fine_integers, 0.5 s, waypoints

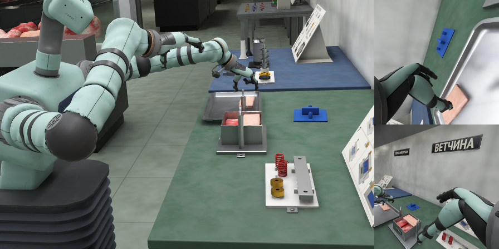R 476 -45 332, 11 73 -67, 90 21 38, 81, tips 13 -10 103, 18 89 104, 3 90 105. L 623 562 86, 5 42 -91, -100 3 -4, 42, tips 13 -2 105, 13 -77 105, 5 -37 63. Base. Camera 664 -1268 558, -14 94 -31, 99 13 -6
47635,-4463,33173,-14400,-21549,-10433,8060,1259,-1032,10331,1784,8897,10428,338,8961,10529,62349,56173,8581,-19384,19875,3821,4241,1263,-172,10460,1309,-7657,10532,514,-3690,6250,0,0,0

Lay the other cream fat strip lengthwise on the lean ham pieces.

47632,-4449,33177,-14401,-21545,-10436,8060,1258,-1031,10331,1784,8896,10429,337,8961,10529,62033,62610,5730,-19586,20305,4007,4237,1263,-165,10461,1314,-7661,10530,516,-3696,6187,-1,1,0
